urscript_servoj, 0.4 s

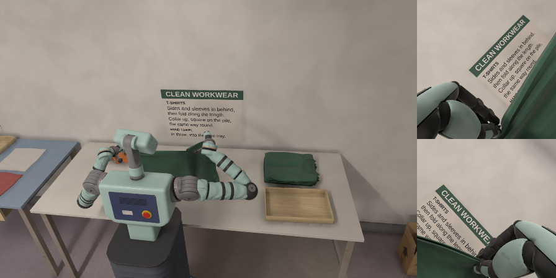R joints 26 69 7 144 63 -82 73, 447 -257 419, 67 12 -74, 72 13 68, 0, tips 13 34 105, 18 40 105, 3 37 105. L joints 17 35 9 141 61 -90 44, 451 247 309, 56 -15 -82, -79 21 -58, 0, tips 12 -30 105, 18 -42 105, 3 -40 106. Torso joints 291. Base. Camera -1072 -588 1449, 82 17 -55, 17 -98 -6
servoj([0.4617, 1.2057, 0.1231, 2.5052, 1.1063, -1.4319, 1.2795]) # right
rq_move(255) # right
set_thumb([0.013, 0.034, 0.105]) # right
set_index([0.018, 0.040, 0.105]) # right
set_middle([0.003, 0.037, 0.105]) # right
servoj([0.2881, 0.6171, 0.1655, 2.4686, 1.0706, -1.5669, 0.7596]) # left
rq_move(255) # left
set_thumb([0.012, -0.030, 0.105]) # left
set_index([0.018, -0.042, 0.105]) # left
set_middle([0.003, -0.040, 0.106]) # left
set_torso([0.291])
set_base([0.000, 0.000, 0.0000])

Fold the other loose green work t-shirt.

servoj([0.4588, 1.2078, 0.1231, 2.5072, 1.1107, -1.4350, 1.2827]) # right
set_thumb([0.019, 0.074, 0.077]) # right
set_index([0.013, 0.012, 0.086]) # right
set_middle([0.005, 0.024, 0.095]) # right
servoj([0.2859, 0.6215, 0.1630, 2.4722, 1.0739, -1.5761, 0.7663]) # left
set_thumb([0.019, -0.072, 0.079]) # left
set_index([0.015, -0.016, 0.088]) # left
set_middle([0.005, -0.024, 0.095]) # left
